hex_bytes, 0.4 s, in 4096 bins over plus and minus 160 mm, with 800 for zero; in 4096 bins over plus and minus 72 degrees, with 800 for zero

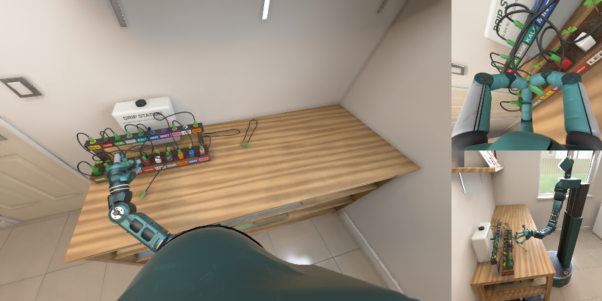R -440 540 392, -35 32 88, 10 95 -30, 7, tips 0 -8 133, 13 7 137, -11 6 137. Base. Camera 709, 0 77 64, 100 0 0

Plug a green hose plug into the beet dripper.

7927B6B738037F57BDFFF800800800800800800800800800800800800
